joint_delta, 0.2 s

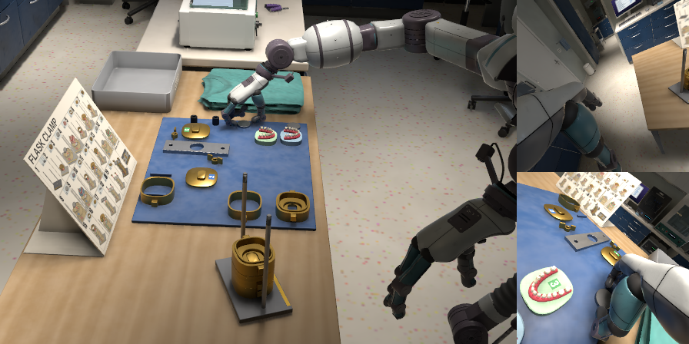R joints 90 74 -73 81 94 -43 -16, 764 -595 14, 0 0 -100, 95 30 0, 29, tips 24 24 133, 25 92 135, 8 54 93. L joints 83 111 -38 136 81 -73 58, 476 491 322, 1 0 -100, -92 -39 -1, 119, tips 22 14 152, 30 -130 154, 6 -130 154. Torso joints 434. Base. Camera 792 1243 1019, -4 -84 -54, -100 2 4

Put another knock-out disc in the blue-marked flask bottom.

R497499500499500504498501t500500501i500499500m500500499 B500500500
